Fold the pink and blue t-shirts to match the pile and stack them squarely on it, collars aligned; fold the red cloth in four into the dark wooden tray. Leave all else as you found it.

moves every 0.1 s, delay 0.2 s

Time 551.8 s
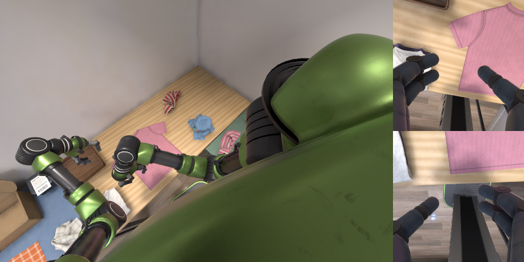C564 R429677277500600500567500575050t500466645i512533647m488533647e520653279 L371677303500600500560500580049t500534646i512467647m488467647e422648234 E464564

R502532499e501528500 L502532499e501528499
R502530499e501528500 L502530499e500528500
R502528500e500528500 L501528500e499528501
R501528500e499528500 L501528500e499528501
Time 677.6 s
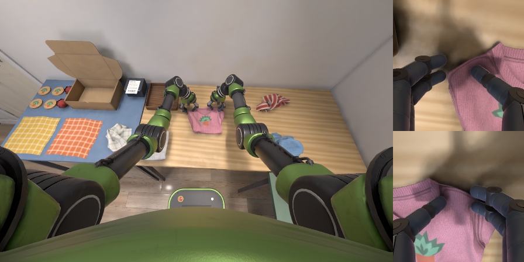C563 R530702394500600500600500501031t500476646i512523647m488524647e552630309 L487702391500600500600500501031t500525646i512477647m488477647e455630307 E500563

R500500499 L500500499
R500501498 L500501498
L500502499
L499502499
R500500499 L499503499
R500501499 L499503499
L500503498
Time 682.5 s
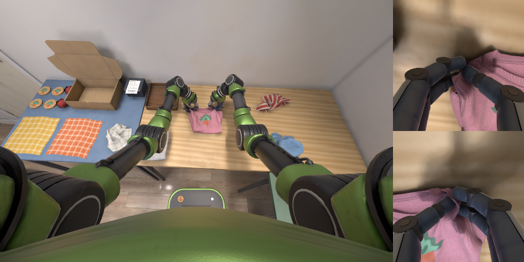C563 R530701394500600500600500501000t500489644i512501646m488502645e552631308 L488701391500600500600500501000t500512644i512500645m488499645e455631306 E500563

R500479491 L499479491
R500480490 L499480490
R500480489 L499480489
R500480488 L499481487
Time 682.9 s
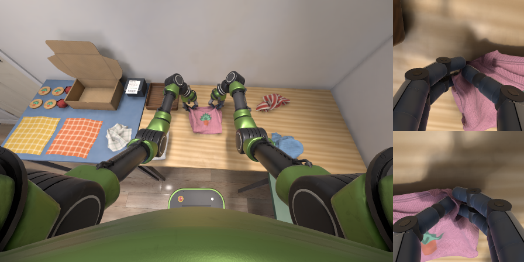C563 R530695392500600500600500501000t500489644i512501646m488502645e552633305 L488695389500600500600500501000t500512644i512500645m488499645e455634303 E500563

R501481487 L499482487
R501485487 L499484488
R501488490 L499488490
R500493493 L500492493
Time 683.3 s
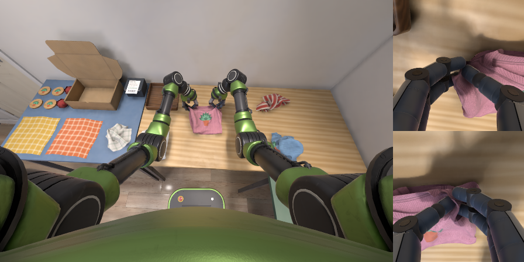C563 R530689388500600500600500501000t500489644i512501646m488501645e552636302 L488688385500600500600500501000t500512644i512500645m488499645e454636300 E500563

hold
R500498498
hold
hold
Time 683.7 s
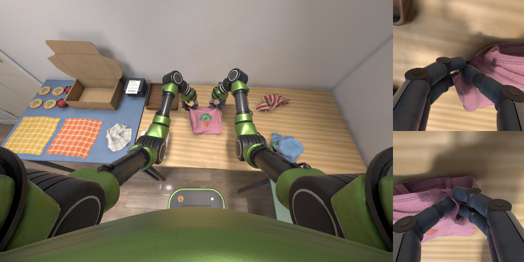C563 R531686386500600499600500501000t500489644i512501646m488501645e552637300 L488685383500600500600500501000t500512644i512500645m488499645e454638298 E500563

R500497497 L499497497
R500494494 L499495494
R500491491 L499491490
R500488487 L499489487
R500487485501501500500 L500487486
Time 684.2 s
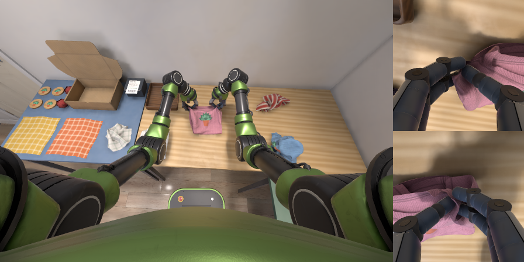C563 R531685385500600499600500501000t500489644i512501646m488501645e552638299 L488685382500600500600500501000t500512644i512500645m488499645e454638297 E500563

R501486485 L500486486
R501486485 L500486485
R501486485 L499486485
R500486485 L499486485
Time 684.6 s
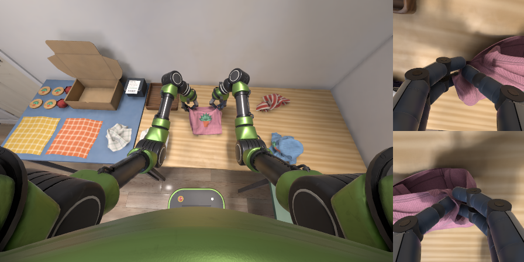C563 R531681381500600500600500500000t500489644i512501646m488501645e552640296 L488681379500600500600500501000t500512644i512500645m488499645e454640294 E500563

R500486485 L500487485
R500487485 L500487485500500499500
R500487485 L500486485
R500488487500500501500 L500488487
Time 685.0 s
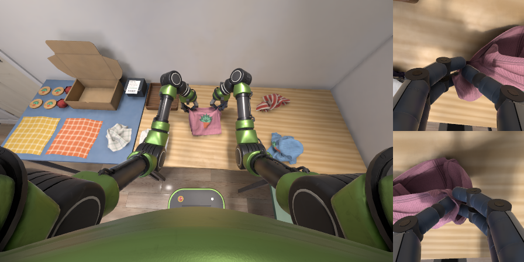C563 R531677377500600501600500500000t500489644i512501646m488501645e552642293 L488677374500600500600500501000t500512644i512500645m488499645e453642291 E500563

R500490489 L500490490
L500494493
hold
hold
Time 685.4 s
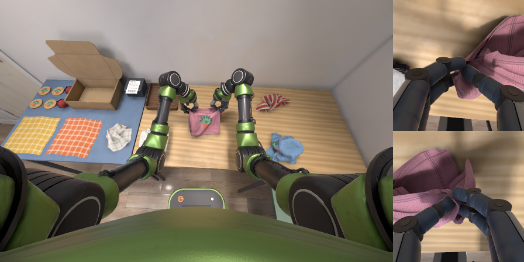C563 R531673373500600501600500500000t500489644i512501646m488501645e552643290 L488673370501600500600499501000t500512644i512500645m488499645e453643289 E500563

R500499499
hold
hold
hold
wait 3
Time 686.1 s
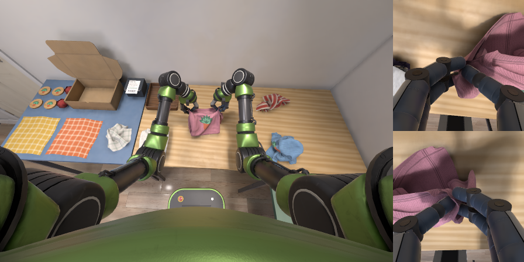C563 R531673372499600500600501500000t500489644i512501646m488501645e552644290 L488673369501600500600499501000t500512644i512500645m488499645e453644288 E500563

hold
Lt500475488m500508495
Lm500491500
hold
Lm500490499
Lm500488500
Lm500487501
Lm500486501
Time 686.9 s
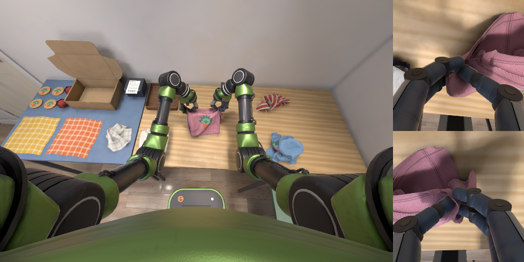C563 R531673372499600500600501500000t500489644i512501646m488501645e552644290 L488673369501600500600499501000t500508644i512498646m488489646e453644288 E500563

Lm500489501
hold
Lm500496500
hold
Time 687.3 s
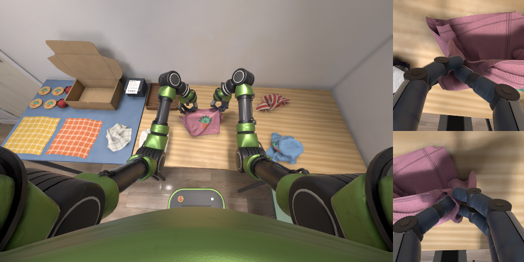C563 R531673372499600500600501500000t500489644i512501646m488501645e552644290 L488673369501600500600499501000t500503641i512497647m488474647e453644288 E500563

hold
hold
hold
hold
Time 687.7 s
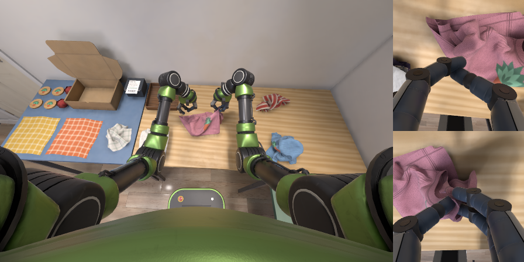C563 R531673372500600500600500500000t500489644i512501646m488501645e552644290 L488673369500600500600500501000t500498639i512501645m488471647e453644288 E500563

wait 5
R500497499 L500497499
R500492499e500493502 L500492499e500492502
R500485499e500485502 L500485499e500485502
R500478499e500477502 L499478499e500477502
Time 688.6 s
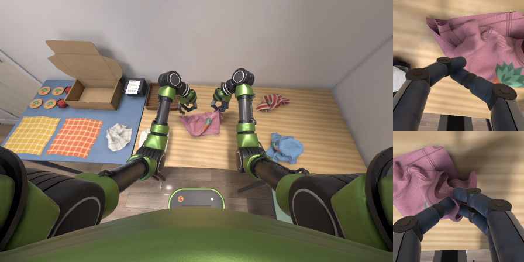C563 R531673372500600500600500500000t500489644i512501646m488501645e552644290 L488673369500600500600500501000t500498639i512501645m488471647e453644288 E500563

R500471499e500473502 L499471499e500473502
R500466498e500471503 L499467499e501471503
R499467499e500471503 L500467499e501470503
R499469499e500471503 L500469499e501470503
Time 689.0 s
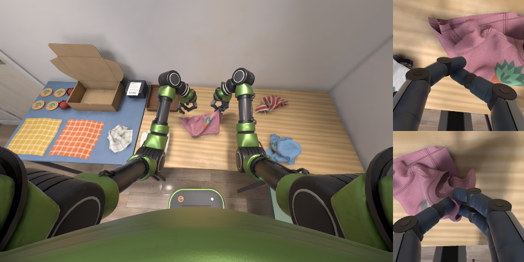C563 R531672372500600500600500500000t500489644i512501646m488501645e552644290 L488672369500600500600500501000t500498639i512501645m488471647e453644288 E500563

R499471499e500471502 L500471499e501471502
R500471499e500471502 L500471499e500471502
R500471499e500471502 L500471499e500471502
R500471499e500471502 L500471499e500471502
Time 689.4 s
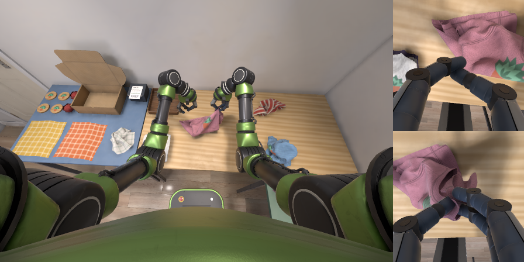C563 R531671372500600501600500500000t500489644i512501646m488501645e552643290 L488671369501600500600499501000t500498639i512501645m488471647e453643289 E500563

R500471499e500471502 L500471499e500471502
R500471498e500471502 L500472499e500471502
R500472498e500471501 L499472499e500471501
R500471498e500471502 L499471498e500471501
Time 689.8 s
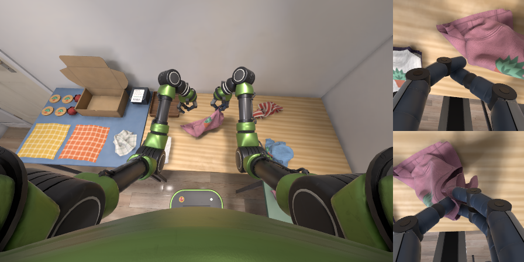C563 R531671372500600500600500500000t500489644i512501646m488501645e552643290 L488671370501600500600499501000t500498639i512501645m488471647e453643289 E500563

R500472499e500471502 L499472498e500471501
R500472499e500471502 L500472498e500471501
R500473499e500471502 L500474499e500471501
R500477499e500472500 L500477499e500471501
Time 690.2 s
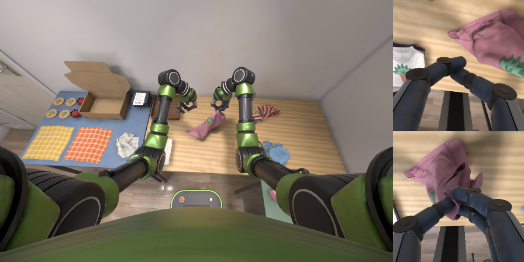C563 R531671372500600500600500500000t500489644i512501646m488501645e552643290 L488671369500600500600499501000t500498639i512501645m488471647e453643289 E500563

R500483499e500478500 L500483499e500478500
hold
hold
hold
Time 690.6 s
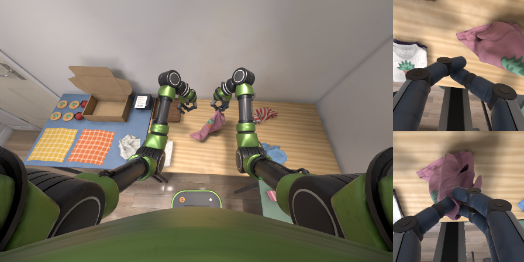C563 R531672372500600500600500500000t500489644i512501646m488501645e552644290 L488672369500600500600500501000t500498639i512501645m488471647e453644289 E500563

hold
hold
hold
hold
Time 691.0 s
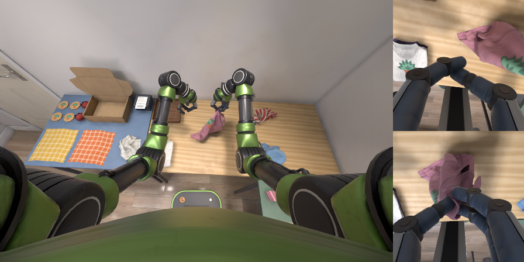C563 R531673372500600500600500500000t500489644i512501646m488501645e552644289 L488673369500600500600500501000t500498639i512501645m488471647e453644288 E500563

Lt500493495i500514491m500503500
R500498499502498499500 L499501499501502500500t500526506i500477502m500508500
R501496500503497499500 L497504500501503499500t500528506i500470502m500499500
R502493500506495498500 L495507500502506498500t500540506i500464503m500489500
R504491500508493498500 L494510500503507496500i500473501
R505490501509492497500 L493511500503508496500t500516500
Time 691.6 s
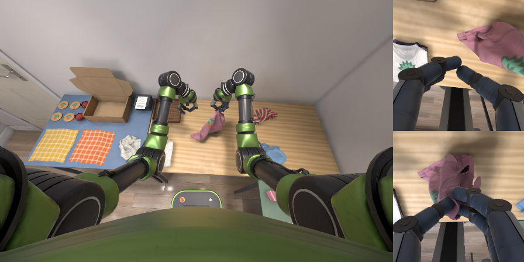C563 R531672372500600502600500502000t500489644i512501646m488501645e552644289 L488673370501600501600499499015t500513643i512488646m488475647e453644288 E500563

R505489501509491497500 L493512500504509495500
R504488501509491497500 L493512501504509495500t500501500i500498499
R504488500510491497500 L494512501504509495500
R504488500510491497500 L494511501504508495500
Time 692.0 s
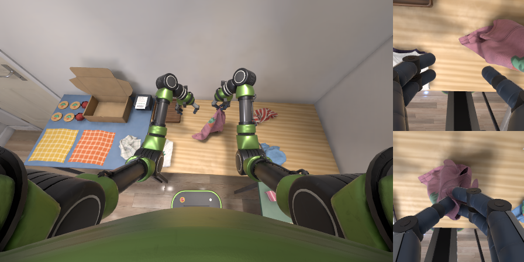C563 R533670373502599511599497509000t500489644i512501646m488501645e552645288 L486677370505600504599495491060t500540645i512462647m488463647e451644287 E500563

R504488500510491497500 L495511500505508494500
R504487500509491497500 L495511500505508494500
R504487499509491497500 L495511500505508494500
R503487499509491496500 L495510500505508494500
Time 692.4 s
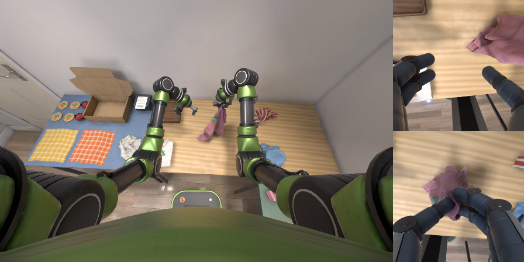C563 R534666374504597522598492519000t500489644i512501646m488501645e553646286 L484681371511599507598490481060t500540645i512462646m488462647e449645286 E500563

R503487499509491496500 L496510499505508494500
R503486499509491496500 L496509499506507494500
R503485498509491497500 L496509499506507493500
R503485497509491497500 L496509499506507493500
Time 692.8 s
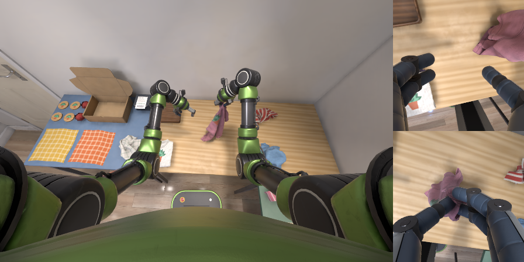C563 R535662375505594532595486528000t500489644i512501646m488501645e553646284 L483684371519598512595485472060t500539645i512462646m488462647e448646284 E500563

R503485497509491496500 L496509499506506493500
R502485497509491496500 L496508499506506493500
R502485497509491496500 L496507499507506493500
R501486497510491496500 L496507499507506493500
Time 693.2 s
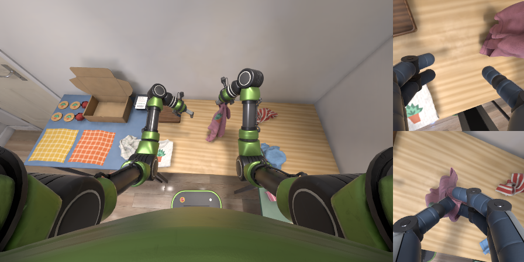C563 R536657374504591542591479535000t500489644i512501646m488501645e553647282 L482687372527595516591480463060t500539645i512462646m488462647e446647283 E500563

R501487497509491496500 L497506499507505493500
R501491497507494497500 L497506499507505492500
L497505499507505493500
L497504499505503495500
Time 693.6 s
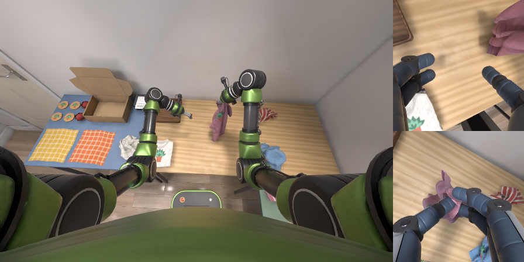C563 R537653374503585552586471542000t500489644i512501646m488501645e553648280 L481690372536591521587476456060t500539645i512462646m488462647e445648281 E500563

L499502499503502497500
hold
hold
hold
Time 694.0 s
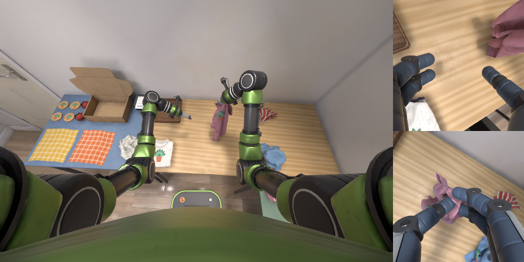C563 R537652374503584555585469543000t500489644i512501646m488501645e553648280 L480691372542587525583474451060t500539645i512462646m488462647e444648280 E500563

hold
hold
hold
hold
hold
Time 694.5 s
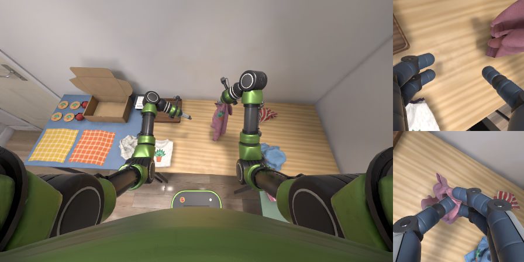C563 R537652374503584555585469543000t500489644i512501646m488501645e553648280 L480691372543587525583473450060t500539645i512462646m488462647e443648280 E500563

hold
hold
hold
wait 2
R498499498 L500500498501501499500t500498500i500502500m500502500
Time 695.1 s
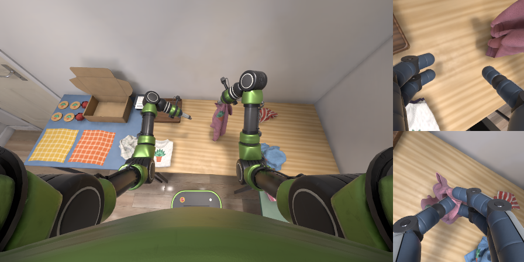C563 R537652374503584555585469543000t500489644i512501646m488501645e553648280 L480691372543587525583473451060t500539645i512462646m488462647e443648280 E500563

R495498496 L501502498502503499500t500495500i500505500m500505500
R492498494 L501504498504506498500
R489498493 L502505498506509497500t500495500i500505500m500505500
R488498493 L503506498507510496500i500502500
R487498492 L503507498507510495500t500488498i500509499m500509498
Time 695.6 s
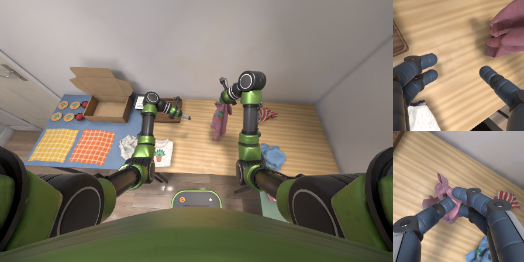C563 R535651373503584555585469543000t500489644i512501646m488501645e553648279 L481692372545586525580474447052t500535645i512466646m488466647e443648280 E500563

R487498492 L503507498507510495500t500497500i500502500m500503500
R487498492 L503507498507511496500t500490498i500508499m500508499
R487498492 L503506498507511496500t500504501i500498501m500497501
R487498492 L503506498507511496500
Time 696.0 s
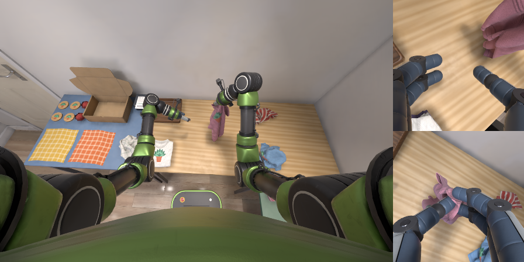C563 R531651371503584555585469543000t500489644i512501646m488501645e552649278 L482695371552581526572474436039t500528645i512471646m488472646e443648281 E500563

R488498492 L503506498507510496500
R487498492 L503507498507510496500
R487498492 L503507497507510496500
R487498492 L503507498507511495500t500501500
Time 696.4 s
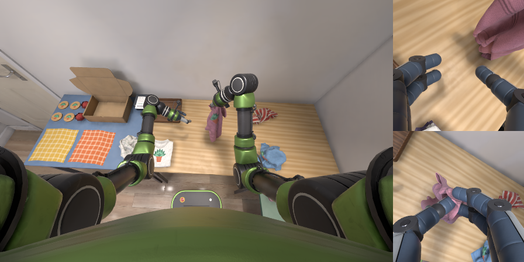C563 R527651369503584555585469543000t500489644i512501646m488501645e550649277 L483697371559576526563477426044t500531645i512470647m488470647e443647283 E500563

R487498492 L503506498508511495500
R488498492 L504506498507511496500
R488498492 L504507498507510496500
R487497492 L504506498507510496500
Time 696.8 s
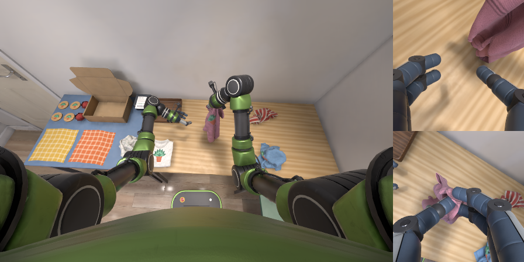C563 R523650367503584555585469543000t500489644i512501646m488501645e549650276 L484699371566571525552480417045t500532645i512470647m488470647e442645286 E500563

R487497492 L503507498507510496500
R487498492 L503506498507510496500
R487498492 L503506498507511496500
R488498492 L503507498507511496500
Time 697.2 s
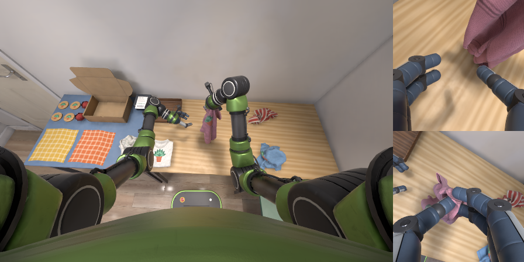C563 R519650365503584555585469543000t500489644i512501646m488501645e548650275 L485701370572566522542485411045t500532645i512470647m488470647e442643290 E500563

R488498492 L504507498507511496500
R488498492 L504506498507510496500
R490498493 L503505498506509496500
R492498494 L502504498505507497500
